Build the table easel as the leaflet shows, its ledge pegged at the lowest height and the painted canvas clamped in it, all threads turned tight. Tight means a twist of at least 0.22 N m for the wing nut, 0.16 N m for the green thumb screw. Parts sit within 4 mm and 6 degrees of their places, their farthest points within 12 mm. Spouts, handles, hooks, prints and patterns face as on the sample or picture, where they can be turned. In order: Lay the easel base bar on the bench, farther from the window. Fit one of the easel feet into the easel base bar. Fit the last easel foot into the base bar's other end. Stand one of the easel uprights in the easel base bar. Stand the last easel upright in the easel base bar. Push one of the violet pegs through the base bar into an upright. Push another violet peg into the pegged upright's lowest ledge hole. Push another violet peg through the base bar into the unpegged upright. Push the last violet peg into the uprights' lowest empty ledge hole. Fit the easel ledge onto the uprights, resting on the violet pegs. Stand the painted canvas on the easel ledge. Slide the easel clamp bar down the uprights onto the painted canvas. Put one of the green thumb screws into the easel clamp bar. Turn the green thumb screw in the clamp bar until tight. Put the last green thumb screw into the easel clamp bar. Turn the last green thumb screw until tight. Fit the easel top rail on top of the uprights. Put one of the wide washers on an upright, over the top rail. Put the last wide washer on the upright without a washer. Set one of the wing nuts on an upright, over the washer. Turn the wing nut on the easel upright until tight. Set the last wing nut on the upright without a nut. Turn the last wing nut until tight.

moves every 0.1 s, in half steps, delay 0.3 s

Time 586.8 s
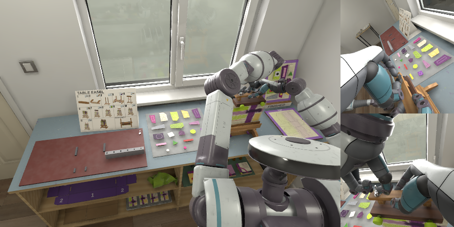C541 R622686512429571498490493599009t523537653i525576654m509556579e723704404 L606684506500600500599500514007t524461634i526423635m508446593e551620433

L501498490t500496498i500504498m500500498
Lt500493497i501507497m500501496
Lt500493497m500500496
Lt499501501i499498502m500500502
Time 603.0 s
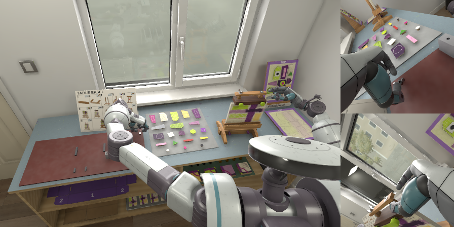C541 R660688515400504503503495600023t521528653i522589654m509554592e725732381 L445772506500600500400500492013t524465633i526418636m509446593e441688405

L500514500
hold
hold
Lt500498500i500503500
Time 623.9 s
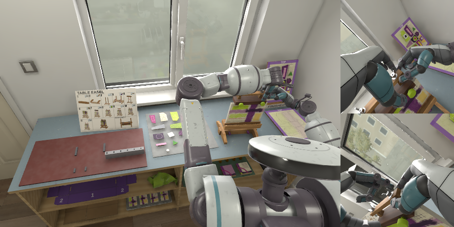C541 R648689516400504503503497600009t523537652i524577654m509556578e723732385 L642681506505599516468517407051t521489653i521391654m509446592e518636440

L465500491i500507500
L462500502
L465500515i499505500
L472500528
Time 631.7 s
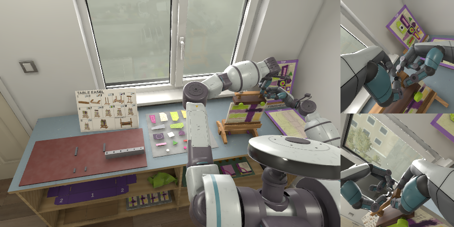C541 R648689517400504503503497600009t523537652i524576654m509556578e723732385 L641684515499600501460500408004t525459633i526424636m509446593e526645443

L507502496501566498500t499499500
L505502495499566498500t499498499
L507502496498566499500
Rt504533488i505472488 L507502496500566500500i501505497
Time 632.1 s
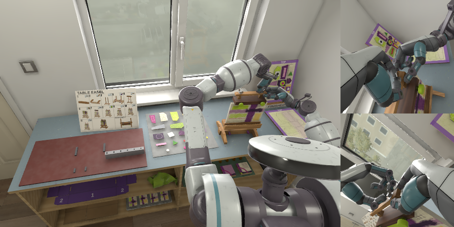C541 R648689517400504503503497600009t523536653i524576654m509556578e723732385 L641684516500600501424500435004t525459634i526425636m509446593e523652445

L507502496500566500500e553520502
L506502493500562500500
L506500493500550500500i501505497
L506500493500534500500t498497499
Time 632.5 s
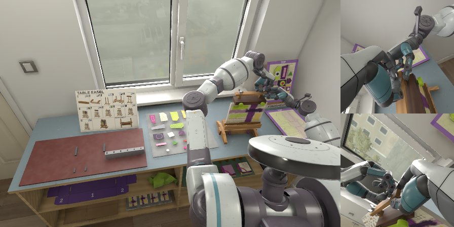C541 R648689517400504503503497600010t523536653i524575654m509556578e723732385 L642684516500600501402500480004t525459633i527425636m509446593e531661446

L504500493500526500500
L504500493500524500500
L504500493500524500500e533488499
R500500500500500500500 L500500500500496500500t497496499e494500500
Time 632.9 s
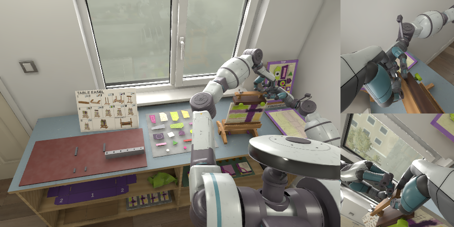C541 R648689517400504503503497600010t523535653i524575654m509556578e723732385 L642684516501600501400501507004t525460633i526425636m509446593e539661446

hold
Rt504534487
Lt497496499
hold
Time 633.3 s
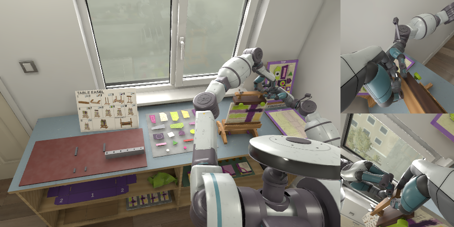C541 R648689516400504503502498600009t523536653i524576654m509556578e723732385 L642684516501600500400501508003t525459633i527425635m509446593e540661446

hold
hold
L501500498500496500500t497498499i500503497
L501500498500490500500t497503499i500499497
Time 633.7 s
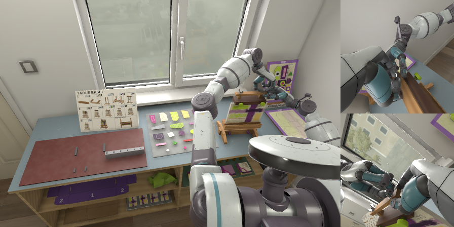C541 R648689517400504503503498600009t523536653i524576654m509556578e723732385 L642684516501600501400501508003t524459633i527425635m509446593e540661446

L501500498500484500500t498504500i500497498
L501498498500478500500t498505500i499496498
L498498499500474500500t499504500
L498500499500476500500t501503500i499497501
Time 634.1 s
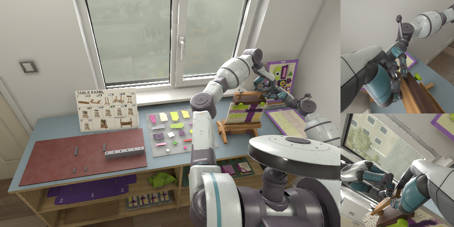C541 R648689517400504503503498600009t523536652i524576654m509556578e723732385 L642684516501600501400501501006t523461633i527423633m509446593e537662446

L498500499500480500500t502501500i499498502
L500498500500486500500
L502486501
L502474501
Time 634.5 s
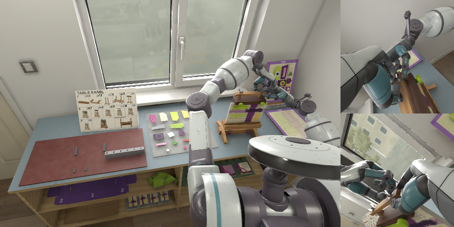C541 R647689517400504503503498600009t523537652i524576654m509556578e723732385 L642684516500600500401500484012t523465633i526419634m509446593e532661446

L501466498
L501470498
L500482500e501486496
L500494500e497490497
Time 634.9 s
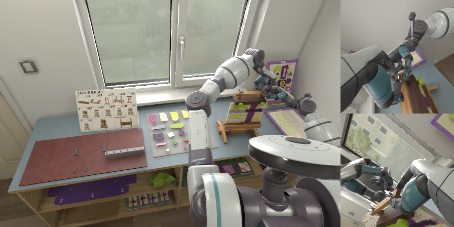C541 R648689517400504503503498600009t523537652i524576654m509556578e723732385 L642680516500600501402500481012t524464633i526419635m509446593e532660446

hold
hold
L500500500500496500500t500498500i500501500
L500506500500490500500t501500500i500500501
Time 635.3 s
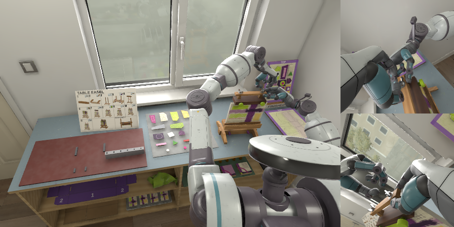C541 R648689517400504503503498600009t523537652i524576654m509556578e723732385 L642677516500600501402500481012t524464633i526419635m509446593e533657446

L500508500500488500500t501495499i501504499m500500499
L498510501500486500500t500500501i500501500m500500501
L500514500500490500500t500501500
L498522499500492500500t500495498i501506498m500500498
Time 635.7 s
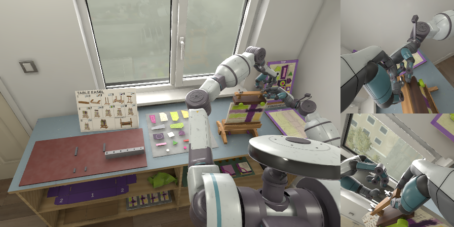C541 R648689517400504503503498600009t523537652i524576654m509556578e723732385 L642678516500600501403500477011t524464633i526419635m509446593e532657446

L500524500t500501500i500501501m500499500
L500524500t500499500i500501500
L500516500t500495499i500504499m500500499
L500506500t500499501i500500501m500500501
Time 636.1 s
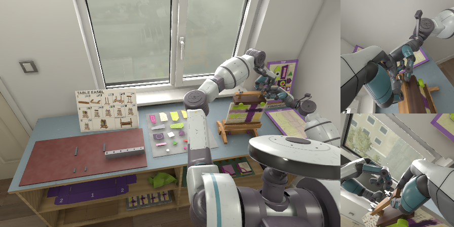C541 R647689517400504503503498600009t523537652i524576654m509556578e723732385 L642682516500600500405500470005t524460632i527424634m509446592e529659446

Li500499501
Lt500501501i500498501
Li500501500m499500500
Lt500497498i500505498m500500497
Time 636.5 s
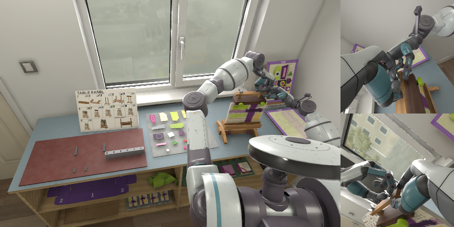C541 R647689517400504503503498600009t523537652i524576654m509556578e723732385 L642684516500600500405500470004t524459633i527424635m509446593e529660446

L501500498t500499500i500501500m500500499
L500500494m500500501
Li500499501
Lm500500501
hold
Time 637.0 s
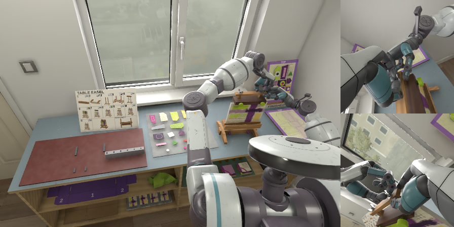C541 R647689517400504503503498600009t523537652i524576654m509556578e723732385 L642684516500600500405500470002t524458632i527426635m509445591e529660446

hold
L502500501500514500500
L502500501500528500500i500501500
L502502501500534500500
L502500501500534500500e533500499
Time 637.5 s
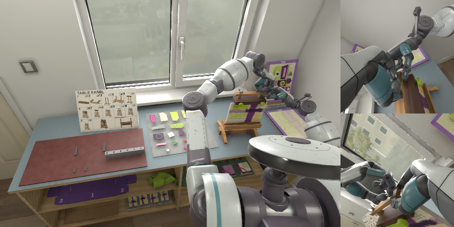C541 R648689517400504503503498600009t523537652i524576654m509556578e723732385 L642684515500600500405500470003t524458633i527424636m509446593e528660446

L502500499498534499500
L501498498500534500500i500501499
L501502498500534500500
L501500498500534500500e547482496
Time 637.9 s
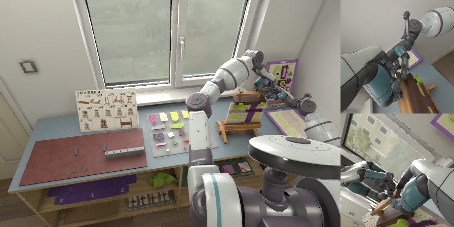C541 R647689517400504503503498600009t523537652i524576654m509556578e723732385 L642684515500600501400500491003t524458633i527425636m509446593e534662446

L502500499500534500500t499500500i500503498e550472493
L501500498499532502500e555470490
L501500496499526502500t497499500i501504498
L501500498499518502500t497498499e536482491
